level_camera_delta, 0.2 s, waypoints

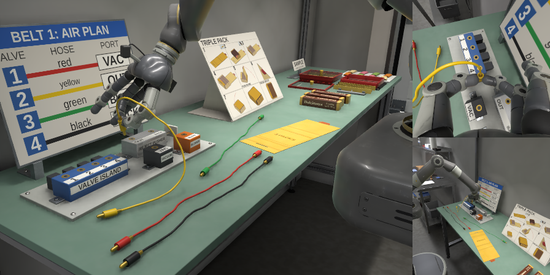R -190 279 878, -51 79 -34, -58 -2 82, 5, tips 0 -17 159, 30 94 176, 0 12 161, -30 94 177. Camera 406, 0 34 94, 100 -1 0

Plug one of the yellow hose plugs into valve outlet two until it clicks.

R467500463491505512495t500522485i500500500m500467474r500501500
